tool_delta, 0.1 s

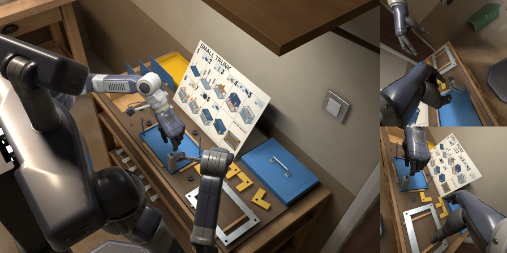R 74 1005 670, 0 100 0, 24 0 97, 96, tips 15 -12 123, 21 106 124, 4 106 125, -13 107 122, -28 104 102. L -73 1065 829, 2 100 0, -65 1 76, 21, tips 15 -22 124, 15 -72 125, 7 -44 74, -10 -41 65, -22 -39 60. Base. Camera 1222, 0 76 65, 100 0 0

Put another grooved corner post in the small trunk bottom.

R500500500r500500500 L483538480500500475499t500500500i500500500m500500500r500501501l501499499 B500500500
